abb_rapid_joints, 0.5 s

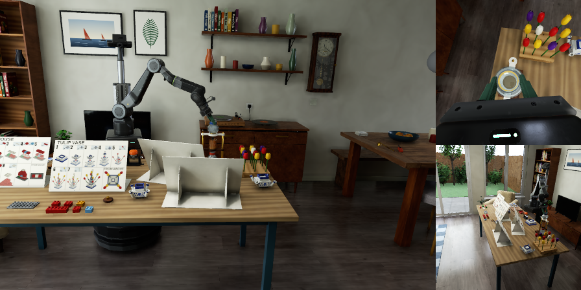R joints -61 46 62 22 45 138, 398 611 328, -1 53 -85, 100 2 0, 47. Torso joints 526. Base. Camera 2364 22 732, -92 29 -27, 30 95 3
MoveAbsJ [-61.2,45.9,62.2,21.8,45.4,138.3], vmax, fine, tool0;
g_MoveTo 47.5;
Set_torso [526.1];
Set_base [0.0,0.0,0.0];

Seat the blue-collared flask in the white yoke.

MoveAbsJ [-61.2,46.4,62.4,21.8,44.9,138.3], vmax, fine, tool0;
g_MoveTo 36.9;
